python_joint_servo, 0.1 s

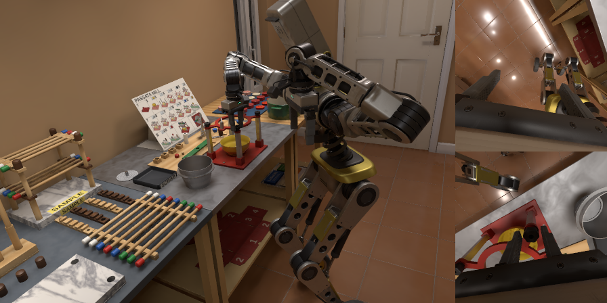R joints 120 54 -101 132 -68 89 -43, 303 -178 188, 0 0 -100, 87 49 0, 36. L joints 164 74 -117 124 134 -115 52, 239 299 326, 0 0 -100, -8 -100 0, 110. Torso joints 351. Base. Camera 630 1125 709, -19 -89 -43, -96 25 -10
right.servo_j([2.101, 0.946, -1.768, 2.311, -1.186, 1.548, -0.752])
right.gripper.move(0.036)
left.servo_j([2.867, 1.285, -2.035, 2.173, 2.332, -2.012, 0.904])
left.gripper.move(0.110)
torso.move(0.351)
base.move(0.000, 0.000, 0.000)

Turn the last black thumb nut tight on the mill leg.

right.servo_j([2.065, 0.949, -1.732, 2.307, -1.191, 1.569, -1.224])
